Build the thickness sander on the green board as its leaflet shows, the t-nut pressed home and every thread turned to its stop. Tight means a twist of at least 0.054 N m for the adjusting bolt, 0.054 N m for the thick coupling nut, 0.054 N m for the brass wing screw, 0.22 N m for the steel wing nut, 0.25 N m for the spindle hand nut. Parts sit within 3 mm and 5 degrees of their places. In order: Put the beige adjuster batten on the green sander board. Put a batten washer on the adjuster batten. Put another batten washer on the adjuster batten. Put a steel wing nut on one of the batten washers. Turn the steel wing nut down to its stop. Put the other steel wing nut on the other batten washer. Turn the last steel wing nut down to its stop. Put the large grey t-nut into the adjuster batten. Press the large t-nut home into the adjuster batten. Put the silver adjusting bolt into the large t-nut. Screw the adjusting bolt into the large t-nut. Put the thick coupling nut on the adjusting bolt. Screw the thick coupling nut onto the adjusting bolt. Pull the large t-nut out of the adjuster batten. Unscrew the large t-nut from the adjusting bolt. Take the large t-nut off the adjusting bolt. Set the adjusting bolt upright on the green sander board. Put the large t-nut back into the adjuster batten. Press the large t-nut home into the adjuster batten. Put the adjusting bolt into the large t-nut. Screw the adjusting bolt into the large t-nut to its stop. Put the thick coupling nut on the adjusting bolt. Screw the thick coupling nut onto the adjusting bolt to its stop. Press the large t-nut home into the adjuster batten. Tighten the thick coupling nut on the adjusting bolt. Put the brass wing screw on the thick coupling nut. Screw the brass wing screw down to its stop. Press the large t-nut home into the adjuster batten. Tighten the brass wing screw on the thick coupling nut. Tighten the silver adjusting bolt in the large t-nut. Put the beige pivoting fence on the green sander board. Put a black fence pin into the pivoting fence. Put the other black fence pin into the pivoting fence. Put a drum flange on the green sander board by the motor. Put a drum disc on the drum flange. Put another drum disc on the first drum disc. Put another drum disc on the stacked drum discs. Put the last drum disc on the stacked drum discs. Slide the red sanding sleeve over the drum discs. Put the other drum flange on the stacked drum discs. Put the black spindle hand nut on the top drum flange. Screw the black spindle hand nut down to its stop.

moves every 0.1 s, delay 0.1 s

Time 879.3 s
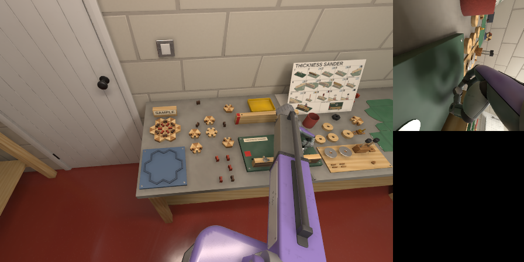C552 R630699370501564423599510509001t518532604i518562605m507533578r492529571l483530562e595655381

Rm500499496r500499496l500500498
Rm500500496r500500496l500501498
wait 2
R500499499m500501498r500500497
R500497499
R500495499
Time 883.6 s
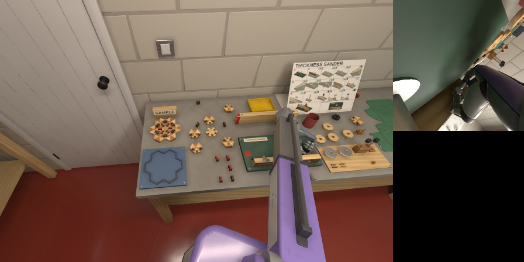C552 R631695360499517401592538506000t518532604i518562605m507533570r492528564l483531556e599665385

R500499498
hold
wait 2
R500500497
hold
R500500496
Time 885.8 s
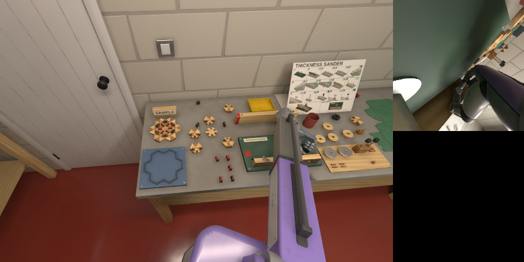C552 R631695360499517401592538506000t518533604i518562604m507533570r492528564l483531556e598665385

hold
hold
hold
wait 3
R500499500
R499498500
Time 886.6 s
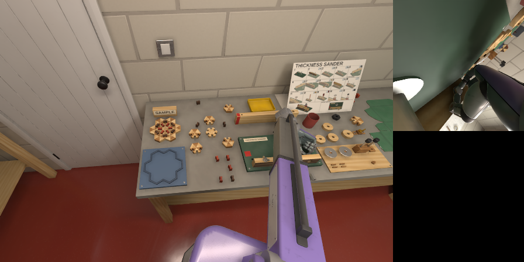C552 R631695360499517401592538506000t518533604i518562604m507533570r492528564l483531556e598665385

R499498499
R500499497
hold
R500499497
R500499497
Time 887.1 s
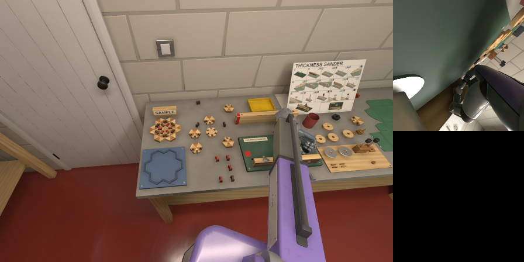C552 R631695360499517401592538506000t519533604i518562604m507533570r492528564l483531556e598665384

R500499496
hold
hold
R500499497
hold
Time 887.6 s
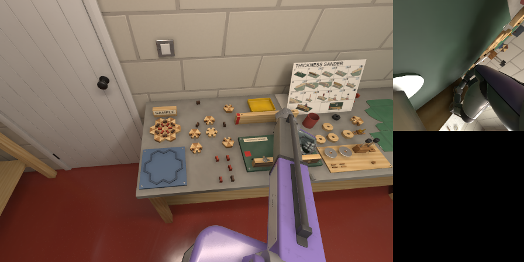C552 R631695359499517401592538506000t519533604i518563604m507533570r492528564l483531556e598665384

hold
R499499499
R499499500
R499499501
hold
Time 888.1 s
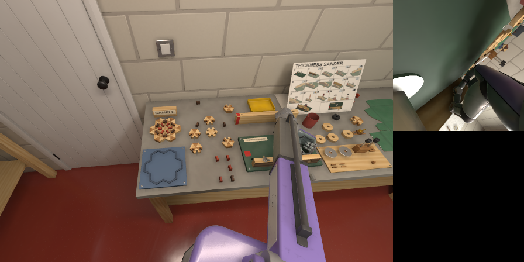C552 R630695360499517401592538506000t519533604i518562604m507533570r492528564l483531556e598665384

hold
R500499498
R500499497
R500499497
R500499496
hold
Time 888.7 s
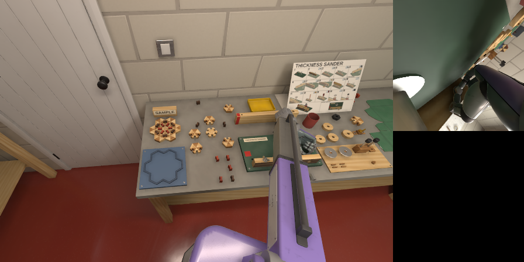C552 R630695360499517401592538506000t519533604i518562604m507533570r492528564l483531556e598665384

R500499496
hold
hold
hold
hold
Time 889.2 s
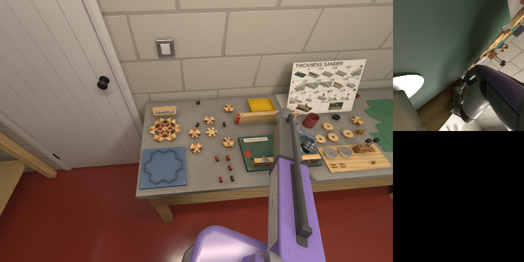C552 R631695359499517401592538506000t519533603i518563604m507533570r492528564l483531556e598665384

hold
R499499497
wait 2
R500498497
Rt499502499i501493496
R500499497
hold
R500500498
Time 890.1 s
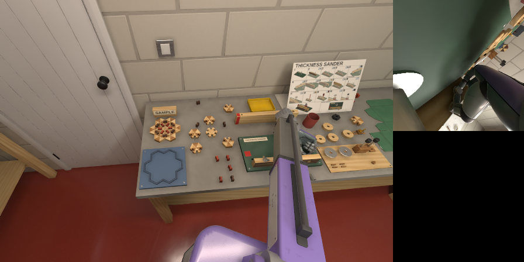C552 R631695359499517401592538506000t519533604i518563604m507533570r492528564l483531556e598665384

hold
hold
hold
R499499498
hold
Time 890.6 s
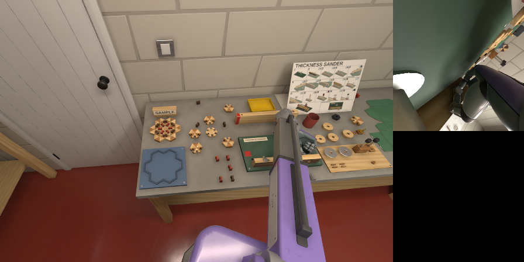C552 R631695359499517401592538506000t518533604i518562604m507533570r492528564l483531556e598665384

hold
R500498499
hold
hold
R500499498
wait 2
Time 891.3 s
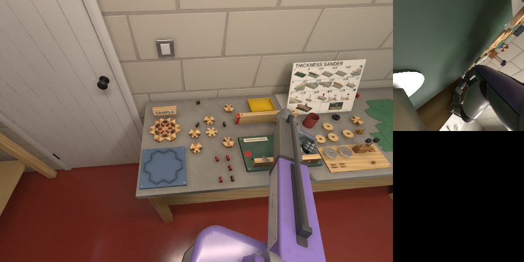C552 R631695359499517401592538506000t518533604i518562604m507533570r492528564l483531556e598665383

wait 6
R500499498
hold
R500499497
hold
hold
hold
Rt500503498i501494498
hold
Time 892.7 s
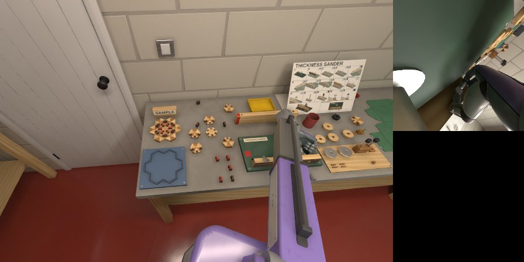C552 R631695358499517401592538506000t518533604i518562604m507533570r492528564l483531556e598665383

hold
Rt500501499i501497499r500500499
Rt499500500i500500499r499500500
R500499499t500499500i500501500r499500500
Rr500500499
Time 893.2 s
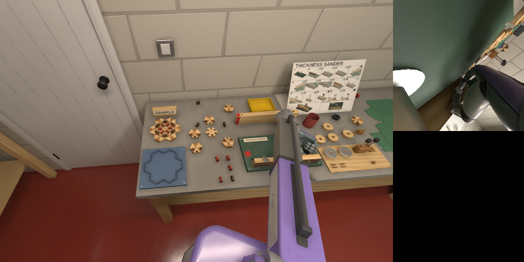C552 R631695358499517401592538506000t518533604i519562604m507533570r492528564l483531556e598665383

Rt500498500i499502500r501500500
Rt500498500
Rt500495501i499506501m500500501l500500501
R500499500t499494500i498509501m500502505r499501506l499500502
Rt498495500i498509502m500501510l499501507
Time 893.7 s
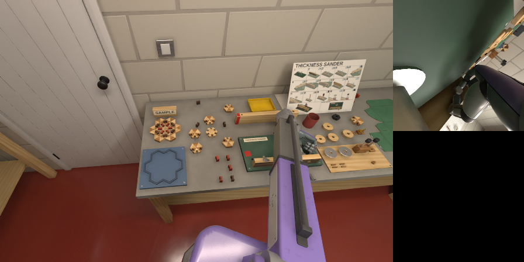C552 R631695358499517401592538506004t518530604i518565604m507533570r493528565l483531557e598665383

Rt499497500i499503501m500502509r499502509l500501507
Rt500499500m499502508r499502508l500501510
Ri500498500m499502507r500501503l500500506
Rm500501503r500501503l500500506
Rm500501503
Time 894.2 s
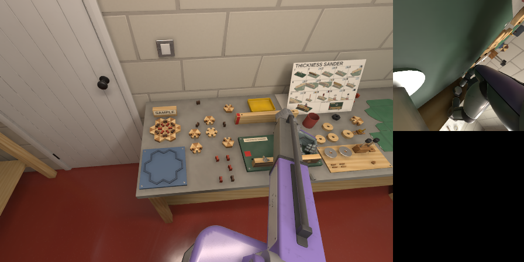C552 R631695359499517401592538506014t517524604i517572605m506535583r491531576l482532567e598665383

Rm500501502
R500499500
R500499502
R499498505m500500501
R499497507
R499496508
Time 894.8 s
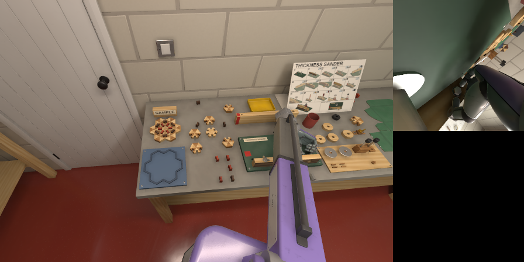C552 R630695360499517401592538506014t517524604i517571605m506536586r492531578l482532570e598665384

R500496508
R500497505
hold
R500499499
hold
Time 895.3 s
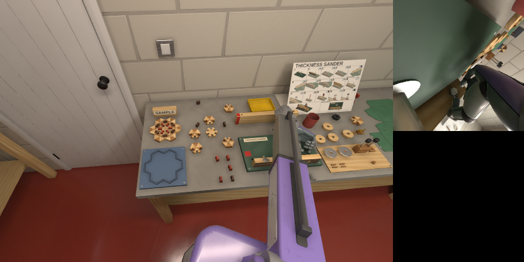C552 R630694363499517401592538506014t517525604i517571605m506536587r492531578l482532570e598664388

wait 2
R512493502506500490500
R524486505513501479500
R535486507520502470500
R540491507523502465500
R538497505521502466500
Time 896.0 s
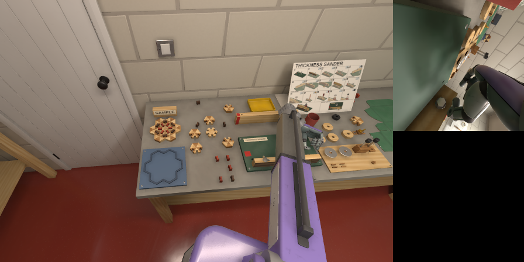C552 R640690366505535406599508508014t517524604i517571605m506536587r492531578l482532570e601661387

R530501502517501473500
R517502500510500484500
hold
hold
R500499499
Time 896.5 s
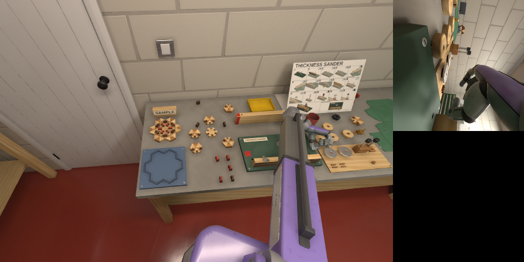C552 R651691367517549415597474504014t517524604i517571605m506536587r492531578l482532570e605663385

hold
Rt489488509
Rt489487510
Rt489486508
Rt491483505
Rt493482503
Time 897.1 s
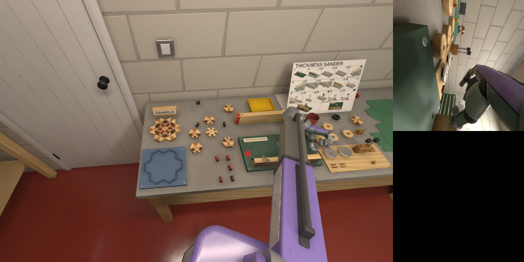C552 R651691367517549415597475505026t507512614i517571605m506536587r492531578l482532570e605663385

Rt494481501
Rt496484500
Rt498489499
hold
hold
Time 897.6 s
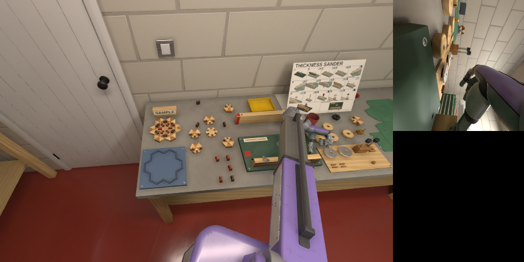C552 R651691367517549415597475505054t498484616i517571605m506536587r492531578l482532570e605663385

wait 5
Rt502498501i500503501m500501501
Rt503493500i499514504m499507509r499502506l500501502
Rt509486497i499536504m497537527r496521527l498507514
Rt512483491i500549496m497571524r494559536l491536532
Rt512487490i505540491m499578508r496584520l487574519
Rt507493491i505524489m500559490r498572498l486580493
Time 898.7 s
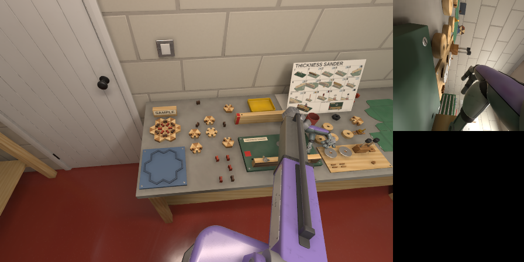C552 R651691367517549415597475505093t507470614i516605610m504571613r488553606l479541588e605663385

Ri504511493m501529489r502541488l495553480
Rt501499498m500512493r502516491l500523480
Rr501510493l501508490
hold
hold
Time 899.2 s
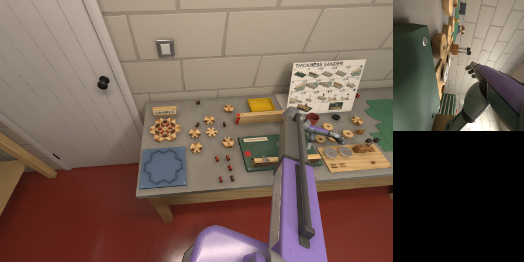C552 R651691367517549415597475505093t514463605i521630599m504631603r487628602l468622579e605663385

Rr500502499
hold
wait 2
R500500495
R501501491
R501500489
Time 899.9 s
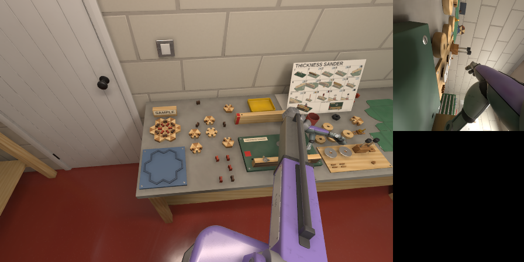C552 R651692366517549415597475505093t514463605i521630599m504632603r487633599l468624577e605663384

R501499491
R501499494
R501499496
R500499497
R500499498
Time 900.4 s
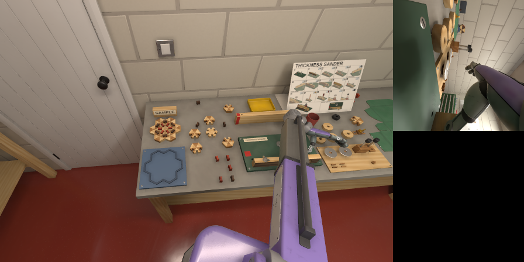C552 R651692363517549415597475505093t514463605i521630599m504632603r487633599l468624577e606664381

hold
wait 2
R500499497
R500499496
R501499495
R501499495
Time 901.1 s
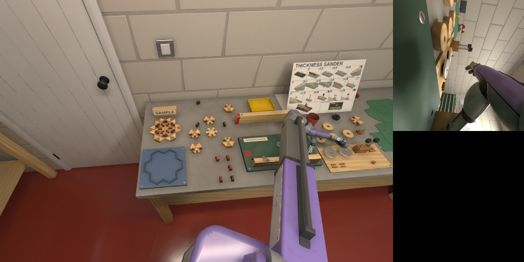C552 R651692363517549415597475505093t514463605i521630599m504632603r487633599l468624577e605664380

hold
hold
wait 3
R500500497
R500500496
R500500495
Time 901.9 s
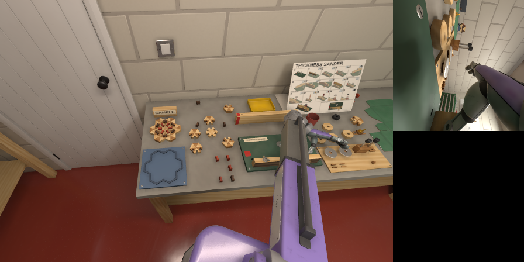C552 R652692362517549415597475504093t515463605i521630599m504632603r487633599l468624577e606664379

R501500495
R501500495
hold
R500500496
hold
Rt498501500
Rt497501500
hold
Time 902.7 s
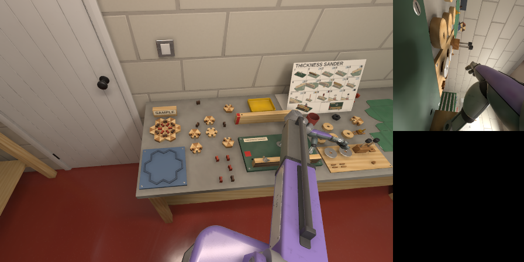C552 R651692361515550415597475503093t516463605i521630599m504632603r487633599l468624577e606663379

hold
R500500495
R500500494t497501500
R501501493
R501501492t496501500
Rt495501501
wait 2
Rt493502501
hold
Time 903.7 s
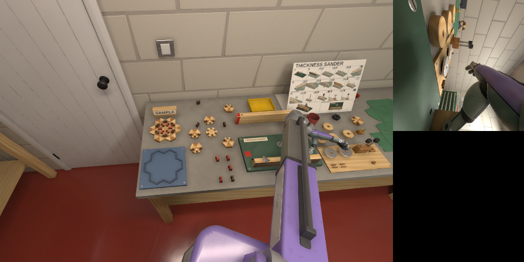C552 R652692360514550415597475501093t517462604i521630599m504632603r487633599l468624577e607663378

hold
R500501497t492502501
R500500500
R500500502t492502501
R500499503
R500499502
R500498500
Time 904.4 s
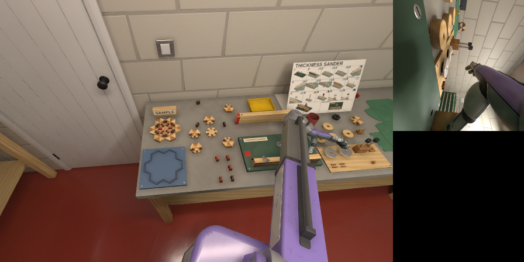C552 R652692362516549415597474503093t513463605i521630599m504632603r487633599l468624577e606663380

Rt498501501
R500498498
Rt499501501
Rt499501501
Rt500501501
hold
R501500498
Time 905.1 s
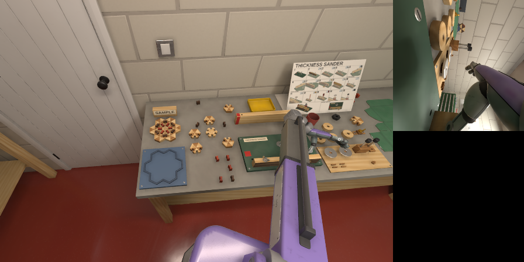C552 R652691362517549415597474504093t513463605i521630599m504632603r487633599l468624577e606663380

R501500497t500501500
R500500494
R500499492t501501501
R500500490
R501500490
hold
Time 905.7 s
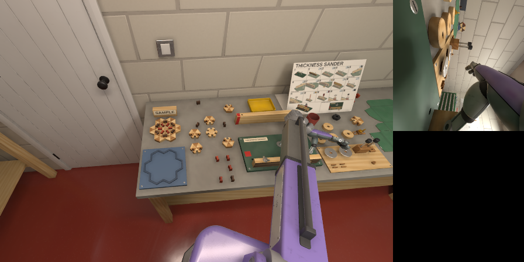C552 R651691360515550415597475503093t517462605i521630599m504632603r487633599l468624577e606663378

Rt496502501
hold
Rt495502501
Rt494502501
hold
Rt493502501
hold
Rt493503501
R500501492t492503501
R500501490
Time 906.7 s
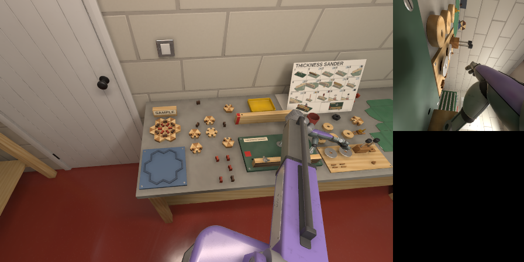C552 R652691360514550415597475501093t517462604i521630599m504632603r487633599l468624577e607662378

R500501489
R501501488t492503501
Rt491503501
Rt490503502
Rt489504502
hold
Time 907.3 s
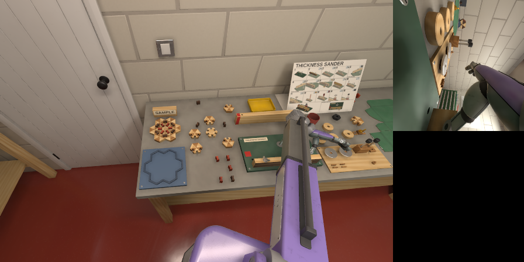C552 R651691359513550415597475499093t518462604i521630599m504632603r487633599l468624577e607662377

Rt488504502
Rt487504502
hold
Rt486505502
hold
R500501490t485505502
R500501488t485505502
R500502487t484505502
R500502486
R501502486t483506502
R501502486t482506502
Rt481506502
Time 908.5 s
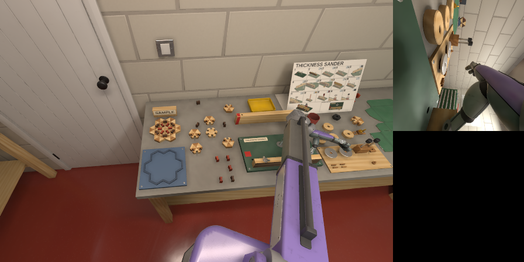C553 R651691358511551415597475498093t518462604i521630599m504632603r487633599l468624577e607661377

hold
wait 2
R500503486
R500503485
R500503484
R500503483t481507502
